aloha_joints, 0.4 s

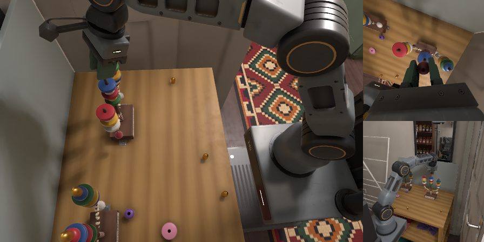R joints 22 30 66 16 73 125, 604 -161 295, 30 17 -94, 50 -87 0, 24. Torso joints 429. Base. Camera 478 187 716, -9 -43 -90, -99 9 6
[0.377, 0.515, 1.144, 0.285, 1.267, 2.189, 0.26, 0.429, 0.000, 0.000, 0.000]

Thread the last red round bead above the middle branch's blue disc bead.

[0.377, 0.525, 1.211, 0.296, 1.200, 2.168, 0.00, 0.429, 0.000, 0.000, 0.000]
